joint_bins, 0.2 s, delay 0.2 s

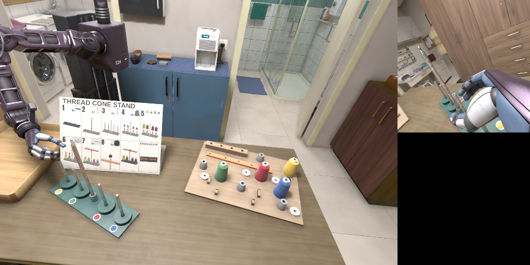R joints 38 113 -104 97 -88 -46 -94, 291 -561 1013, 85 35 -39, 39 -92 3, 30, tips 13 18 104, 20 60 105, 5 61 105, -8 33 55, -18 33 50. Torso joints 701. Base. Camera 883 -878 1516, -25 75 -61, 93 36 7

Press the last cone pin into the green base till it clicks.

128 126 125 127 130 126 126 96 128 128 128 128 128 128 128 128 128 128 128 128 128 128 128 128 128 128 128
